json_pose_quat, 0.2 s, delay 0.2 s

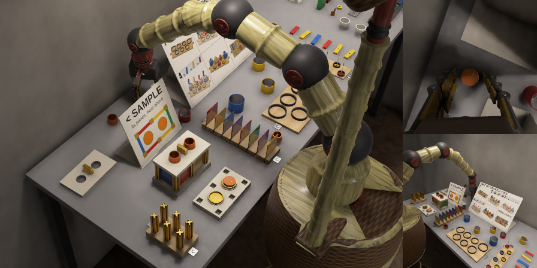R 766 20 29, 5 -11 -99, -86 -51 1, 56. Base. Camera -300 985 1398, 44 -52 -74, -75 -66 2
{"arm": {"position": [0.766, 0.020, 0.029], "rotation": [0.034, 0.867, -0.494, 0.050], "gripper": 0.056}, "base": [0.000, 0.000, 0.000]}

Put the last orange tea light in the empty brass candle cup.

{"arm": {"position": [0.766, 0.021, 0.028], "rotation": [0.035, 0.865, -0.498, 0.050], "gripper": 0.026}}
